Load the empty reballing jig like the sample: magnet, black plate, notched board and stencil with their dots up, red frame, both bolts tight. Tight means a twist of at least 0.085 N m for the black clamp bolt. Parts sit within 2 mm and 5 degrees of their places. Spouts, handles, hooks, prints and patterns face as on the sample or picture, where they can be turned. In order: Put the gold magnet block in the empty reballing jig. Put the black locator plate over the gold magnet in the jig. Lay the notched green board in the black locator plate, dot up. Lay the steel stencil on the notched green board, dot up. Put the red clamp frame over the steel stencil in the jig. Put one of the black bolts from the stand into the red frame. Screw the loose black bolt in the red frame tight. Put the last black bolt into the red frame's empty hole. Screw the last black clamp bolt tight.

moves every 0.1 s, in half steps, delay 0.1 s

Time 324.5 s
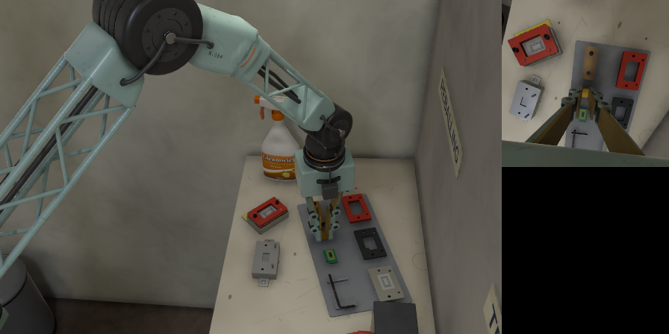C541 R522748472500600500599500513015e456578426

R490462496500502500500
R471460486500508500500
R448466477500512500500
R425480469500516500500
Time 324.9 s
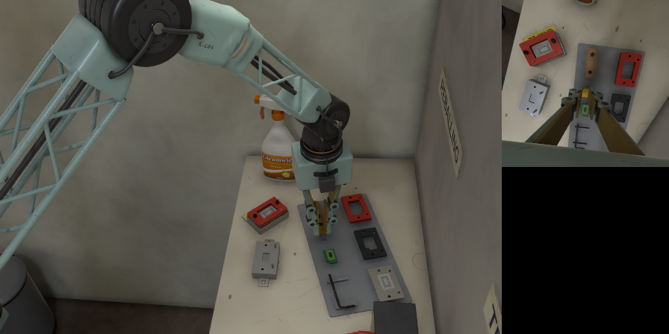C541 R517741470500600501600500508015e450570423

R409490461499518502500
R402500457499520502500
R404500458499520502500
R414500464498518503500
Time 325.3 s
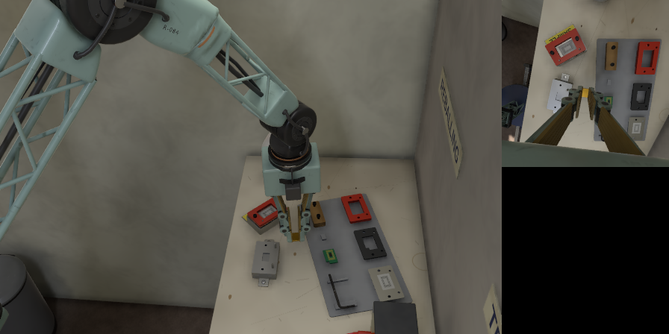C541 R500739462502600501600498496015e441559419

R429500470497516505500
R453504480497510505500
R476508490498506503500
R493508496
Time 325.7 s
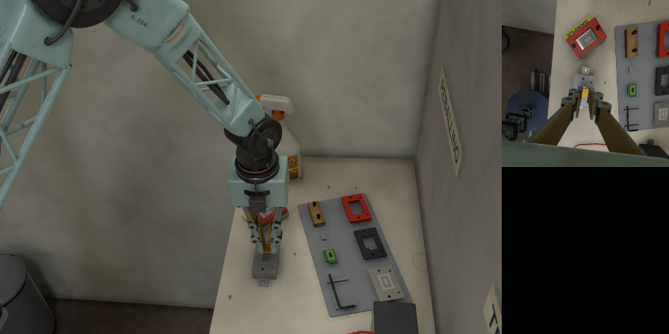C541 R487740457501600501599499487015e436555419

R498506499
hold
hold
R501500498499500502500
